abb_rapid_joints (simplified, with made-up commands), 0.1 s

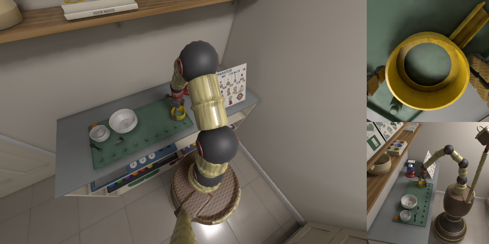R joints 24 9 38 98 0 35 124, 488 -205 25, 0 0 -100, 52 -85 0, 128. Torso joints 140. Base. Camera 28 144 817, 40 -35 -85, -66 -75 0
MoveAbsJ [24.3,8.7,37.6,98.1,0.4,35.5,124.0], v10, fine, tool0;
g_MoveTo 128.2;
Set_torso [139.5];
Set_base [0.0,0.0,0.0];

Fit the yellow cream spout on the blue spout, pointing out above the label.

MoveAbsJ [24.1,8.9,37.6,97.9,-0.4,35.8,124.9], v10, fine, tool0;
g_MoveTo 100.2;
